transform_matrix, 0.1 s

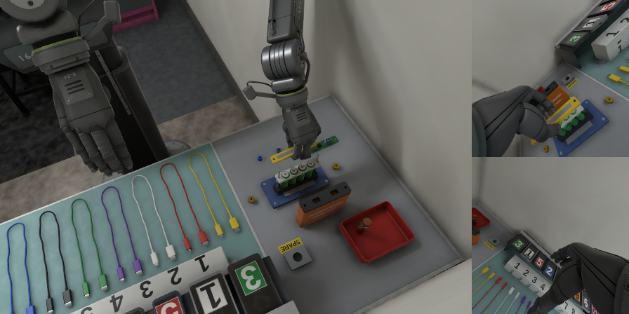R 469 75 379, 0 0 -100, 100 0 0, 81, tips 13 -10 103, 18 89 104, 3 90 105, -11 90 102, -24 88 86. L 471 388 135, -1 0 -100, -100 0 1, 13, tips 13 -27 104, 20 -53 105, 4 -52 105, -8 -35 47, -18 -35 43. Base. Camera 805 147 774, -50 16 -85, 39 92 -6
right matrix: 0.001 1.000 -0.003 0.469 1.000 -0.001 -0.002 0.075 -0.002 -0.003 -1.000 0.379; gripper: 0.081; thumb: 0.013 -0.010 0.103; index: 0.018 0.089 0.104; middle: 0.003 0.090 0.105; ring: -0.011 0.090 0.102; little: -0.024 0.088 0.086
left matrix: 0.001 -1.000 -0.009 0.471 -1.000 -0.001 0.001 0.388 -0.001 0.009 -1.000 0.135; gripper: 0.013; thumb: 0.013 -0.027 0.104; index: 0.020 -0.053 0.105; middle: 0.004 -0.052 0.105; ring: -0.008 -0.035 0.047; little: -0.018 -0.035 0.043
base: 0.000 0.000 0.000

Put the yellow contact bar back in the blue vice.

right matrix: 0.001 1.000 -0.002 0.469 1.000 -0.001 0.000 0.075 0.000 -0.002 -1.000 0.379
left matrix: 0.001 -1.000 -0.005 0.492 -1.000 -0.001 0.002 0.392 -0.002 0.005 -1.000 0.139; gripper: 0.000; thumb: 0.014 -0.043 0.098; index: 0.019 -0.045 0.102; middle: 0.004 -0.044 0.101; ring: -0.008 -0.035 0.048; little: -0.018 -0.034 0.044
